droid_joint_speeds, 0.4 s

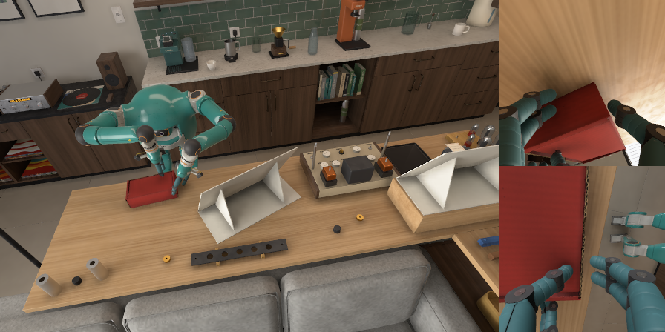R joints 138 47 -83 83 115 -96 -117, 519 -39 946, -9 1 -100, -99 -5 9, 21, tips 0 -20 146, 12 18 147, -12 19 146. L joints 116 46 -58 69 -75 86 17, 619 21 912, -3 -46 -89, 85 -48 22, 66, tips 0 42 145, 12 -40 146, -12 -41 147. Torso joints 326. Base. Camera 1585 132 1854, -71 17 -68, 30 95 -7

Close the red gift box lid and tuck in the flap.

[0.15, 0.23, 0.01, 0.11, 0.16, -0.08, 0.16, 0.92, 0.000, 0.018, -0.002, 0.000, -0.017, 0.000, 0.000, -0.013, 0.000, 0.17, -0.02, 0.03, -0.23, 0.06, 0.18, -0.08, 0.68, 0.000, -0.034, 0.000, 0.000, 0.034, 0.000, 0.000, 0.033, 0.000, 0.001, 0.000, 0.000, 0.000]
